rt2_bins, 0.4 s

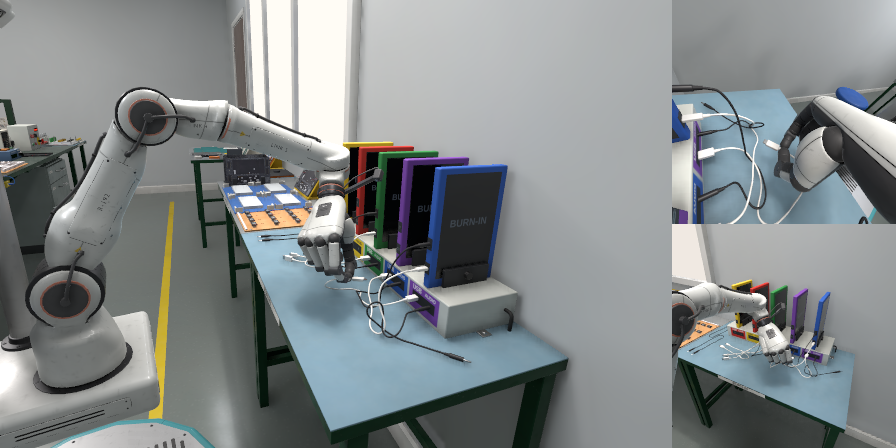R 585 -163 76, 19 -26 -95, -78 -63 2, 0, tips 24 56 155, 26 75 157, 9 64 89, -15 61 79, -31 59 73. Base. Camera 187 -812 452, 47 83 -30, 88 -48 2

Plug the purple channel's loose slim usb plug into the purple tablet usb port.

0 152 137 137 124 126 182 255 128 128 128 128 128 128 128 128 128 128 128 128 128 128 128 128 128 128
